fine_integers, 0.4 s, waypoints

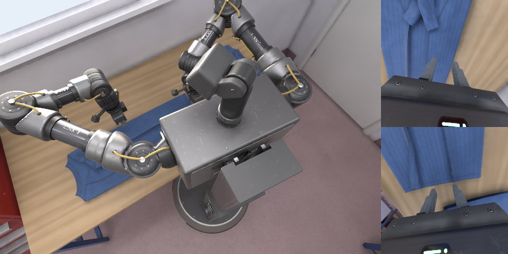R 342 -29 96, 0 0 -100, 100 10 0, 40. L 388 314 123, 0 0 -100, 100 10 0, 39. Base. Camera -152 202 1021, 38 -16 -91, -43 -90 -2
34204,-2913,9560,21081,23273,7,3952,38794,31435,12250,-21106,-23255,-16,3872,0,0,0

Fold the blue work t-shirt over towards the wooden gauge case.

32880,-3165,10709,21077,23273,-5,3952,47269,16861,12085,-21142,-23287,2,3872,-6,0,1
